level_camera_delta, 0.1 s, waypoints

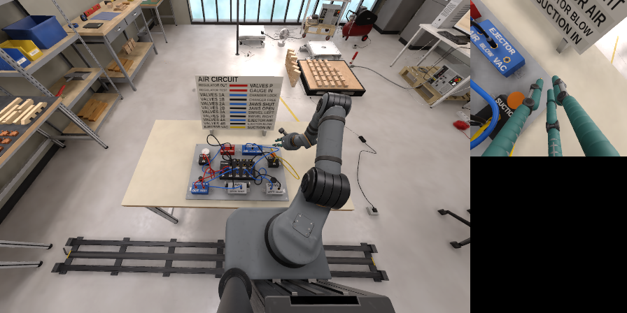R 279 841 645, -26 81 53, 5 -54 84, 24. Base. Head 0 57. Camera 911, 0 84 54, 100 0 0

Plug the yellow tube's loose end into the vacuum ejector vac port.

R499503498502496509501 B500501500
